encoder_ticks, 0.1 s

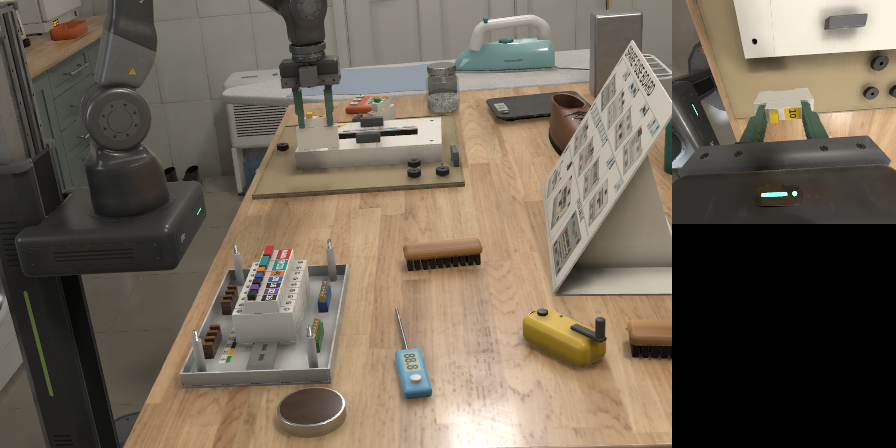R joints -28 23 106 0 51 -63, 417 116 988, 0 0 -100, 100 1 0, 44. Torso joints 481. Base. Camera 652 -1546 1460, -12 92 -38, 99 9 -10
1729,2305,3257,2047,2628,1334,44,481,0,0,2048

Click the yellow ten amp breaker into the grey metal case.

1773,2258,3246,2048,2688,1290,34,481,0,0,2048
